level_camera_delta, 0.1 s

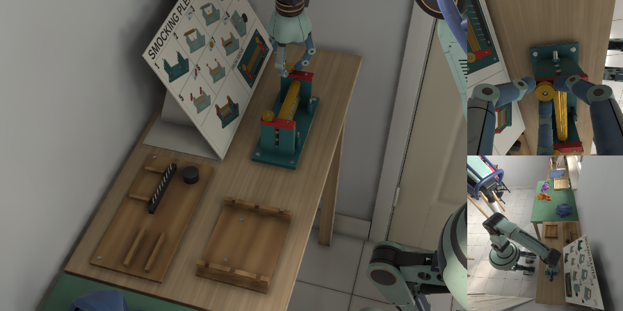R 84 938 1138, 0 100 0, 58 0 -82, 27, tips 0 -22 146, 18 10 147, -19 11 147. Base. Camera 1051, -3 73 68, 100 4 0

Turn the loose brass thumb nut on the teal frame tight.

R500500500500504500492t500504500i495497500m504497500 B500500500
